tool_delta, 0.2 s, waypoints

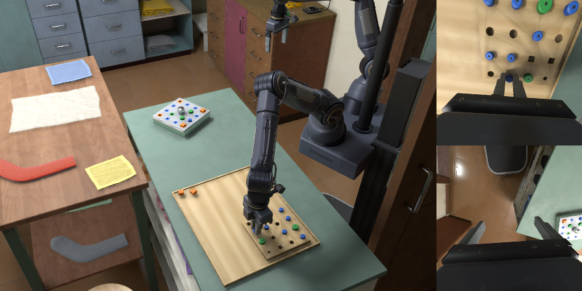R 254 849 1734, 0 100 0, -67 0 -74, 110. L 121 1115 913, 0 100 0, 45 0 -90, 15. Base. Camera 1157, 0 64 77, 100 1 0

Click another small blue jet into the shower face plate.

R500500500500500500500 L500500496500500500485 B500500500
